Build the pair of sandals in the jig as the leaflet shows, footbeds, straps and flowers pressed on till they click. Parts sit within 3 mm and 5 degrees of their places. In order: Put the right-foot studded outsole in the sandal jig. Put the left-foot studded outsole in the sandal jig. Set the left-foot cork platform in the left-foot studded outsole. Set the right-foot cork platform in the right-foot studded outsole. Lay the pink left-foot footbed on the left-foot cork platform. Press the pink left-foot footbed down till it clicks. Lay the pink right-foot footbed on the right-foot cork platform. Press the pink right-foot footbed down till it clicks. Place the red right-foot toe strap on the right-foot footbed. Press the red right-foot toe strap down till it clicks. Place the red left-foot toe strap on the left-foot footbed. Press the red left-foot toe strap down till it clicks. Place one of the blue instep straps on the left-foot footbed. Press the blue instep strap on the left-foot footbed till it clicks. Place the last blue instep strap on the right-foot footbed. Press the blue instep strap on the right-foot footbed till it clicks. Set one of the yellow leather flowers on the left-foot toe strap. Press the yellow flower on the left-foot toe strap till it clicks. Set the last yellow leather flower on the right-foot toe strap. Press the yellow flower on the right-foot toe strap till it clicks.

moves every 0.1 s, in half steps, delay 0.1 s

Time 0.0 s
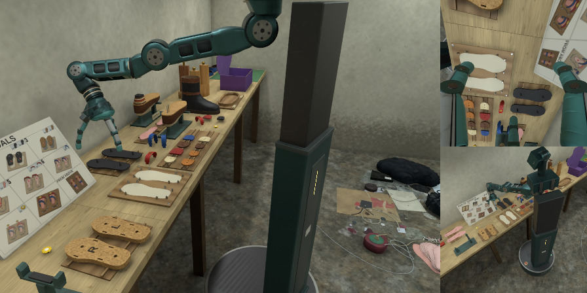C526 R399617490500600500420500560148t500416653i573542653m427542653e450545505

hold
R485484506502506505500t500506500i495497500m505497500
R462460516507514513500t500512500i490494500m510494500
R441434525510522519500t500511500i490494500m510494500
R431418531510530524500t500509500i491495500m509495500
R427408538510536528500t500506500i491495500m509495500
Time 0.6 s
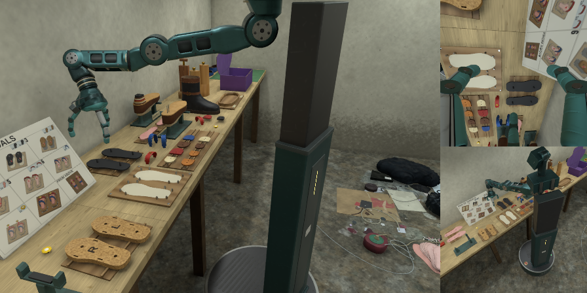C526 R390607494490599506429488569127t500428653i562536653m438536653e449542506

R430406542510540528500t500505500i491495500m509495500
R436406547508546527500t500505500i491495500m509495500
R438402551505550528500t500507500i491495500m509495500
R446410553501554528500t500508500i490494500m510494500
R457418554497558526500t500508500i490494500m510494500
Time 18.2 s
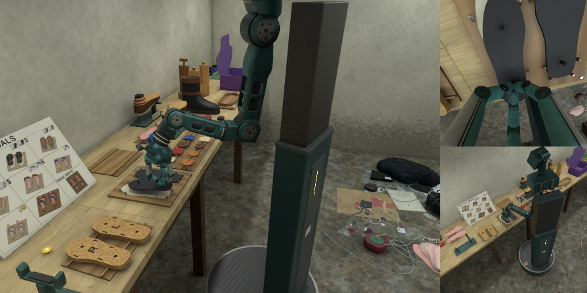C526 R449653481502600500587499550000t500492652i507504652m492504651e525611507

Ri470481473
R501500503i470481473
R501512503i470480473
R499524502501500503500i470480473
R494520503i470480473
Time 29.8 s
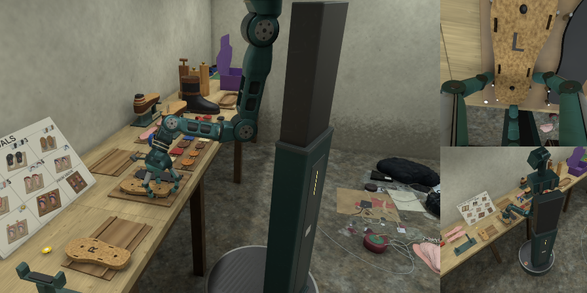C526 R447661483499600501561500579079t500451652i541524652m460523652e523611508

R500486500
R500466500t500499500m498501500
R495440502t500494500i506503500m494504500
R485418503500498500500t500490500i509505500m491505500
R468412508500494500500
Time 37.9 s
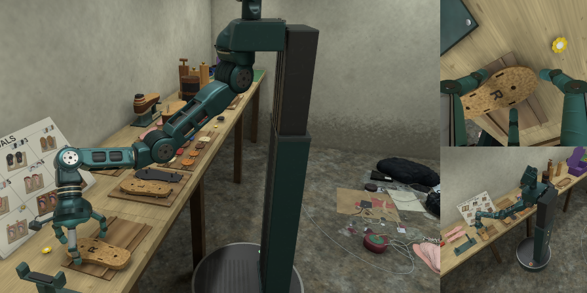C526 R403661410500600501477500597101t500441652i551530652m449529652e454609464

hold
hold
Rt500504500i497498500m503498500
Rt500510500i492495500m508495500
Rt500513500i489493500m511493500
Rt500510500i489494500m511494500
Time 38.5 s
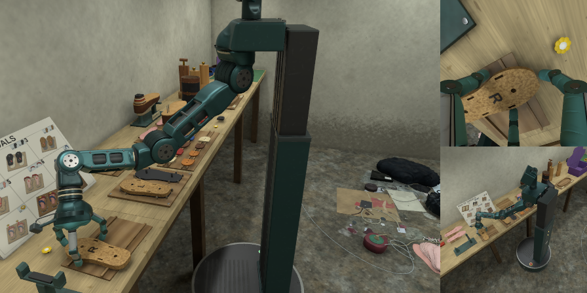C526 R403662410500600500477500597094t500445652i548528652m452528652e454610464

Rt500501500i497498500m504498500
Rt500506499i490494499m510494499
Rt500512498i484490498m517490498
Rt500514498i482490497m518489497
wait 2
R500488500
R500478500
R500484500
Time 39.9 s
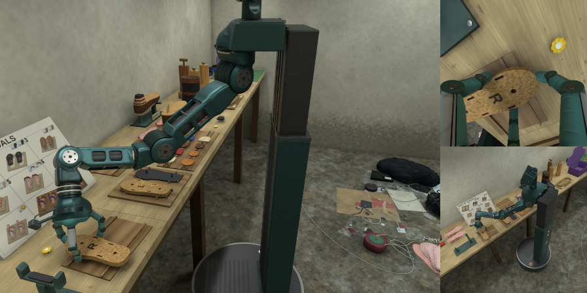C526 R403659410500600500477500597085t500449652i544526652m456525652e453609464

R502474501e500474500
R500460500e500460500
R500454500e500458500
R500456500e500460500
R500466500e500462500
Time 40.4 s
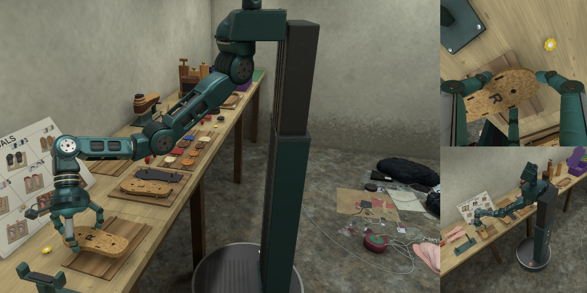C526 R403650410500600500477500597085t500449652i544526652m456525652e453602464

R500484500e502478501
hold
hold
R500498500m517489497
Rm517489497
Rm517489497
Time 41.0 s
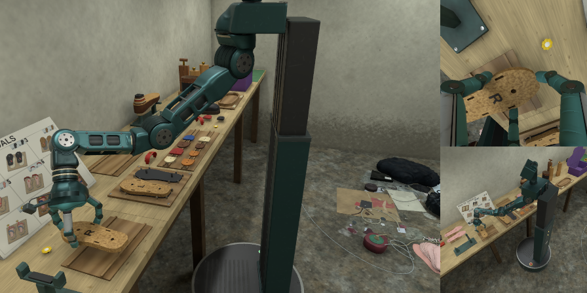C526 R403647410500600500477500597085t500449652i544526652m456525652e454597464

Rm517489497 B499500504
Ri484490497m517488497 B497500511
Ri484490497m517488497 B494500521
Ri484490497m517488497 B492500531
R504498497500498500500i484490497m517488497 B490500540
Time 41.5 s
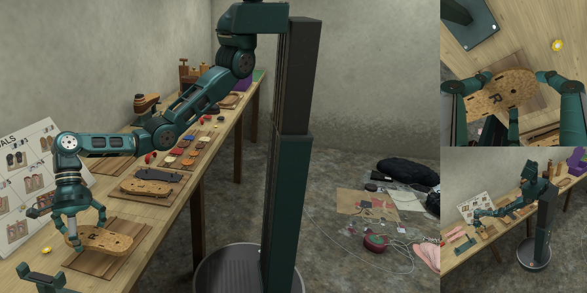C526 R409647405500600500473500596085t500449652i544525652m456525652e456597461

Ri484490497m517488497 B488499547
Ri484490497m517488497 B485499554
R503498499i484489497m517488497 B484499561
Ri484489497m517488497 B482499566
Ri484489497m517488497 B481499571
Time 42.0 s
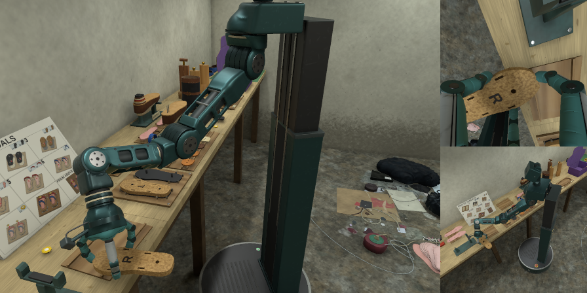C526 R440647382500600500453500588085t500449652i544525652m456525652e473597448

Ri484489497m516488497 B480499575
Ri484489497m516488497 B480498578
Ri484489497m516488497 B479498580
Ri484489497m516488497 B479498579
Ri484489497m516488497 B479498578
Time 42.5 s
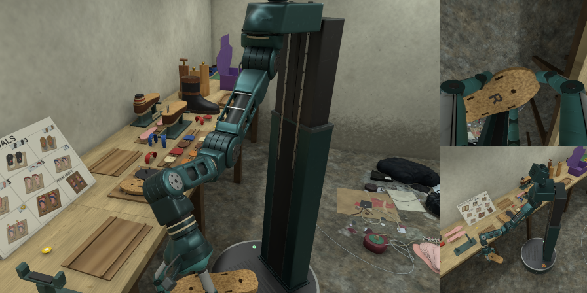C526 R491647361500600501429500570085t500449652i544525652m456525652e502597434

Ri484489497m516488497 B479498577
Ri484489497m516487497 B480498573
Ri484489497m516487497 B481499569
Ri484489498m516487497 B483499565
Ri484489498m516487497 B484499560
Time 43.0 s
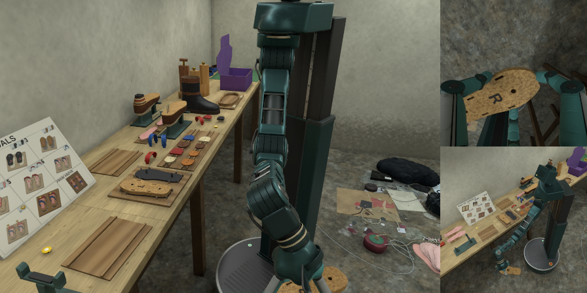C526 R543647356500600501412499548085t500449652i544525652m456525652e535597429

Ri484489498m516487497 B486499554
Ri484489497m516487497 B488499545
Ri484489497m516487497 B490499537
R496500500i484489497m516487497 B493499529
Ri484489497m516487497 B495499520
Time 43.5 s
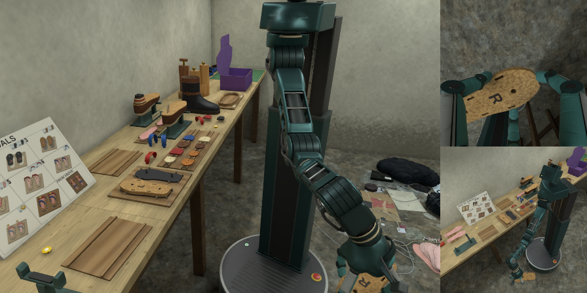C526 R577647361500600500405499531085t500449652i544525652m456525652e556597431

Ri484489497m516487497 B497499510
R496500498i484489497m516487497
Ri484489497m516487497
Ri484489497m516487497
Ri484489497m516487497
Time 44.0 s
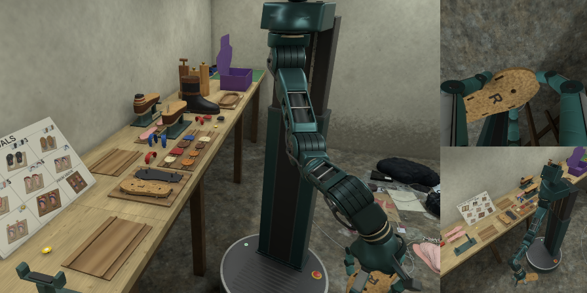C526 R581647362500600500404500529085t500449652i544525652m456525652e560597432

Ri484489497m516487497
Ri484489497m516487497
Ri484489497m516486497
Ri484489497m516486497
Ri484489497m516486497
Ri484489497m516486497
Ri484489497m516486497 B498500500
Ri484489497m515486497 B491500500
Ri484489497m515486497 B480500500
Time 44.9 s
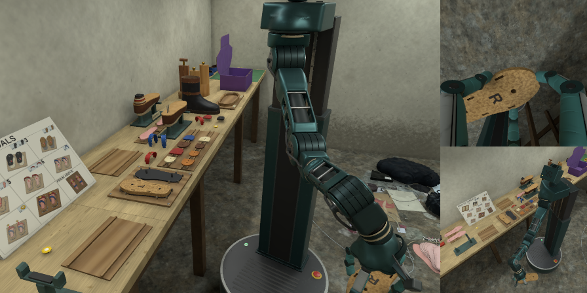C526 R581647362500600501404500528085t500449652i544525652m456525652e560597432

Ri484489497m515486497 B470500497
Ri484489497m515486497 B461501494
Ri484489497m515486497 B453501494
Ri485489497m515486497 B446501496
Ri485489497m515486497 B440501497
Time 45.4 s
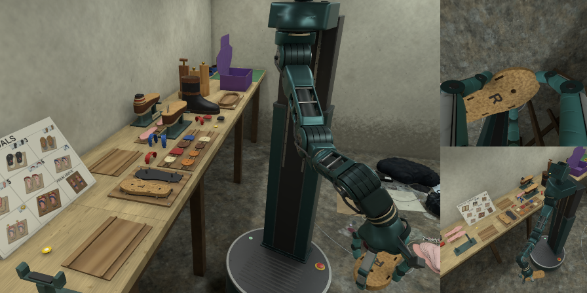C526 R591647377500600501404500528085t500449652i544525652m456525652e570597447

Ri485489497m515486497 B437501498
Ri485489497m515486496 B434501499
Ri485489497m515486496 B434501500
Ri485489497m515486497 B434501501
Ri485489497m515486497 B437501501
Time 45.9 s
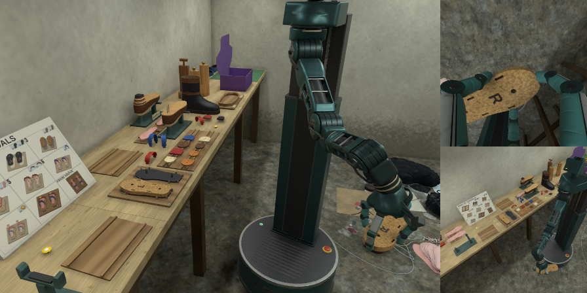C526 R609647407500600500404500528085t500449652i544525652m456525652e588597477

Ri485489497m515486497 B441501502
Ri485489497m515486497 B447501502
Ri485489497m515486497 B453501503
Ri485489497m515486497 B462501503
Ri485489497m515486497 B471500503
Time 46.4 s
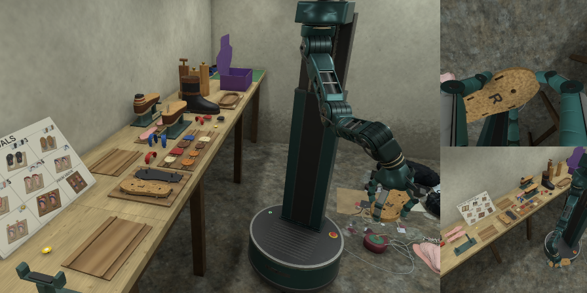C526 R626646434500600500404500528085t500449652i544525652m456525652e605597504

Ri485489497m515486497 B481500502
Ri485489497m515486497 B491501501
Ri485489497m515486497
Ri485489497m515486497
Rt500514498i485489497m515486497
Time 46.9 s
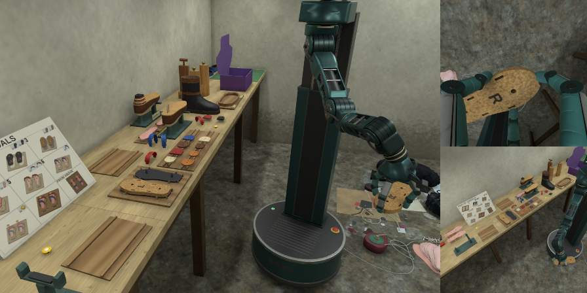C526 R632646442500600500404500528085t500449652i544525652m456525652e610597512

Ri485489497m515486497
Ri485489497m515485497
Ri485489497m515485497
Ri486489497m515485497
Ri486489497m515485497
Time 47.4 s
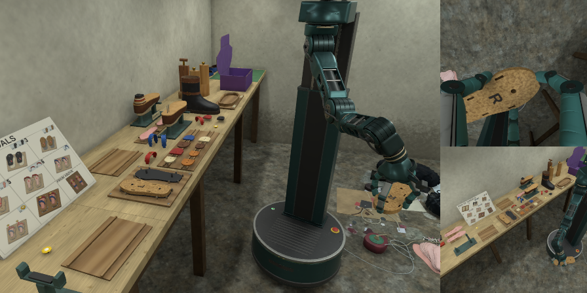C526 R631647441500600500404500528085t500449652i544525652m456525652e610597511

Ri486489497m515485497
Ri486489497m515485497 B500500500
Ri486489497m515485497 B501500497
Ri486489497m515485497 B503500491
Ri486489498m515485497 B507500482
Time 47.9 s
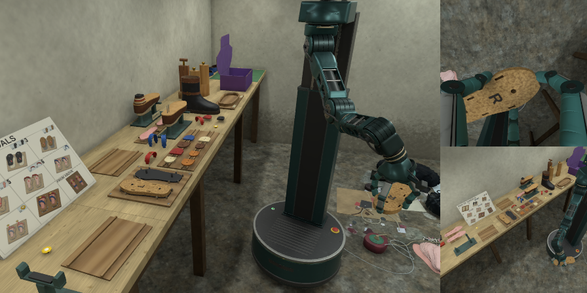C526 R631647441500600500404500528085t500449652i544526652m456525652e610597511

Ri486489498m515485497 B510500473
R496500498i486489498m515485497 B513500465
R496500500i486488498m515485497 B516499457
Ri486488498m515485497 B518499450
Ri486488498m515485497 B521499443
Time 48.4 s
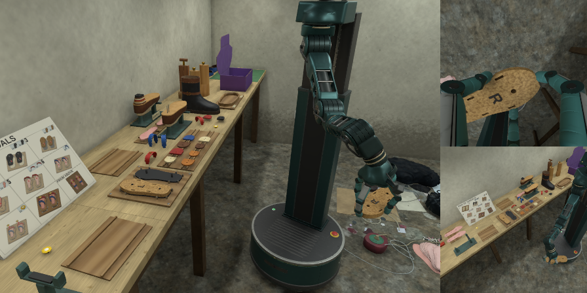C526 R611647436500600500407500538085t500449652i544526652m456525652e597597508

R497500501i486488498m514485497 B523499438
Ri486488498m514485497 B525498431
Ri486488498m514485497 B527498425
R497500501i486488498m514485497 B529497422
Ri486488498m514485497 B530497420
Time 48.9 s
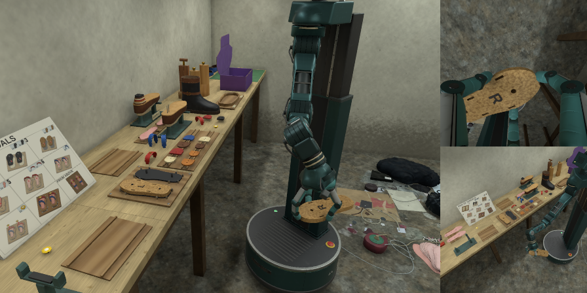C526 R564647431500600501419500558085t500449652i544526652m456525652e568597504

Ri486488498m514485497 B531497418
Ri486488498m514485497 B531497418
Ri486488498m514485497 B531497417
R499498502i486488498m514485497 B531497418
Ri486488498m514485497 B531497419
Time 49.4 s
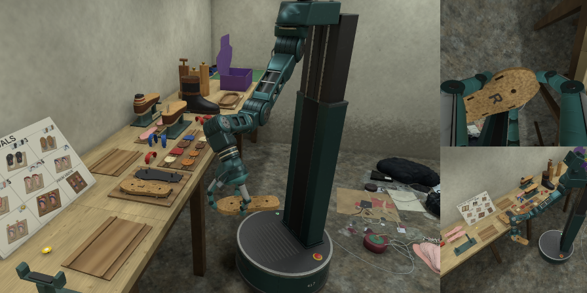C526 R504647442500600501441500580085t500449652i544526652m456525652e530597511

Ri486488498m514485497 B531497421
Ri486488498m514485497 B530497425
Ri486488498m514485497 B528497429
Ri486488498m514485497 B526497434
R503498499i486488498m514485497 B524498439
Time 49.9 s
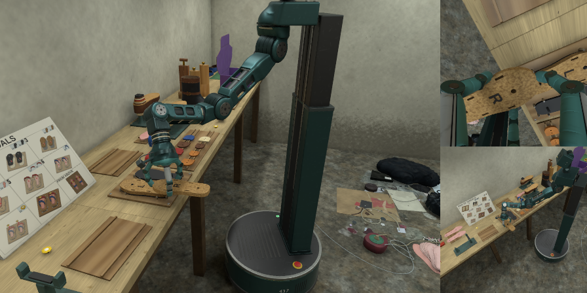C526 R451647470501600500467500595085t500449652i544526652m456525652e496597528

Ri486488498m514485497 B522498445
Ri486488498m514485497 B520498449
Ri487488498m514485497 B517498456
Rt500515498i487488498m514485497 B514498464
R503498499i487488498m514485497 B511498470
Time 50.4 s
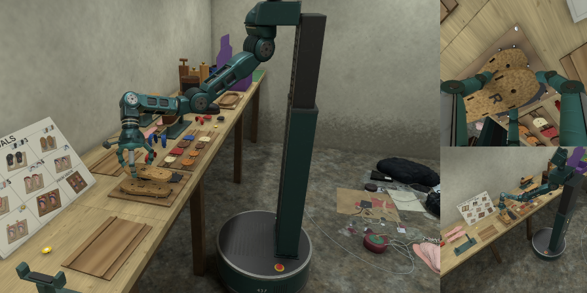C526 R420647499501600500488500599085t500449652i544526652m456525652e476597545

Ri487488498m514485497 B509498477
Ri487488498m514485497 B506499485
R502500496t500514498i487488498m514485497
Ri487488498m514485497
Ri487488498m514485497
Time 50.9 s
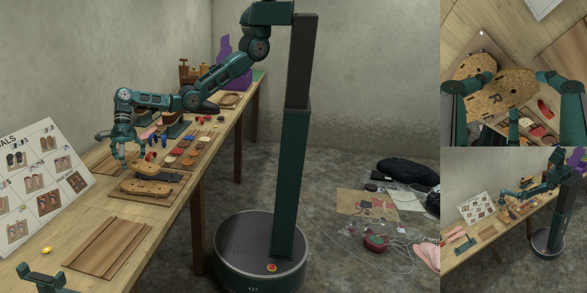C526 R411647509501600500495500600085t500449652i544526652m456525652e470597552

Rt500515498i487488498m514485497
Ri487488498m514485497
Ri487488498m514485497
Rt500514498i487488498m514485497
Ri487488498m514485497
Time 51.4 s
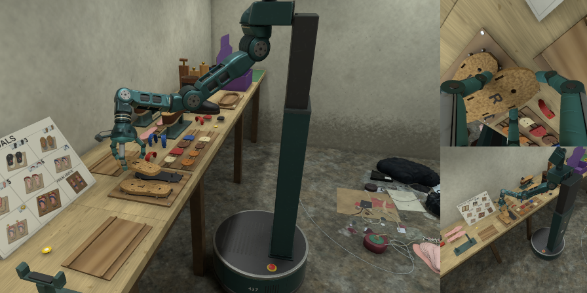C526 R411647509500600500495500600085t500449652i544526652m456525652e471597552

Ri487488498m514484497
Ri487488498m514484497
Ri487488498m514484497 B500500500
R512502504500498500500i487488498m514484497
R525506509500494500500i487488498m514484497
